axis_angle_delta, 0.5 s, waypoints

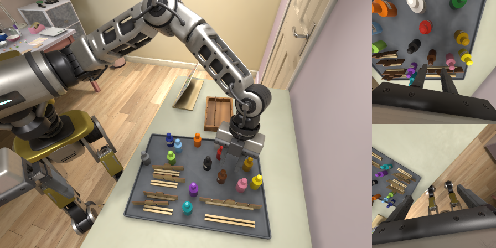R 403 16 267, 0 0 -100, 0 -100 0, 110. L 506 414 110, 9 -23 -97, 91 42 -2, 34. Base. Camera 623 184 560, -54 38 -75, 62 79 -4

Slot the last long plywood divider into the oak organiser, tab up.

right position: 0.0 0.0 0.0; rotation: 0.69 0.72 -0.05 0.1
left position: 6.0 -4.7 -2.9; rotation: -0.09 -0.11 0.99 19.0
base: 0.0 0.0 0.0
